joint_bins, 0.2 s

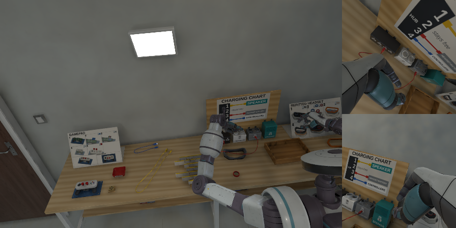R joints 90 73 -64 110 -123 21 -134, 806 -306 1084, 46 44 -77, 83 11 55, 8, tips 21 38 153, 24 78 155, 9 54 92. L joints 82 34 -32 88 75 -87 99, 846 127 1067, -7 -92 -40, -57 -29 77, 8, tips 21 -38 153, 23 -78 155, 9 -54 93. Torso joints 433. Base. Camera -443 583 2186, 82 2 -57, -6 -99 -12

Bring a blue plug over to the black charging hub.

130 127 125 129 136 122 157 17 128 128 128 128 128 128 128 128 128 128 128 128 128 128 128 128 18 128 128 128 128 128 128 128 128 128 127 128 128 128
